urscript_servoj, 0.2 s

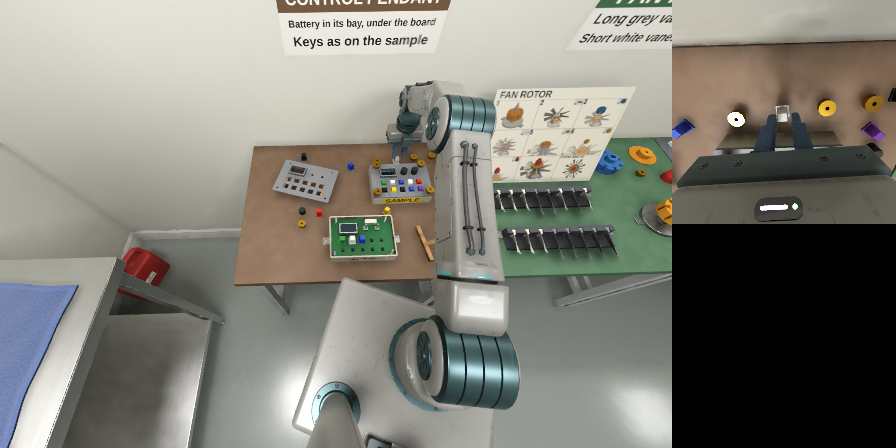R joints -14 69 5 57 -5 54 -6, 706 189 43, -1 0 -100, 42 -91 0, 20. Torso joints 572. Base. Camera -16 172 785, 45 16 -88, 33 -94 0
servoj([-0.2469, 1.2110, 0.0823, 0.9884, -0.0952, 0.9512, -0.1023])
rq_move(208)
set_torso([0.572])
set_base([0.000, 0.000, 0.0000])

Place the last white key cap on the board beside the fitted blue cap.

servoj([-0.2502, 1.2289, 0.0788, 0.9840, -0.0928, 0.9335, -0.0888])
rq_move(180)
set_base([0.000, 0.000, 0.0001])
